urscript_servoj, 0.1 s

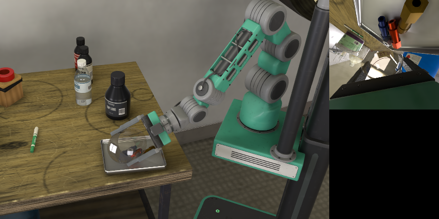R joints -58 -9 37 117 12 -35 145, 414 448 80, 64 70 -32, -68 31 -67, 97. Torso joints 530. Camera -42 1414 1005, 26 -77 -58, -93 -36 6
servoj([-1.0062, -0.1574, 0.6437, 2.0399, 0.2054, -0.6112, 2.5343])
rq_move(30)
set_torso([0.530])

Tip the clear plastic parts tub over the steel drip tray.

servoj([-0.9995, -0.1827, 0.6392, 2.0507, 0.1926, -0.6091, 2.6183])
rq_move(52)
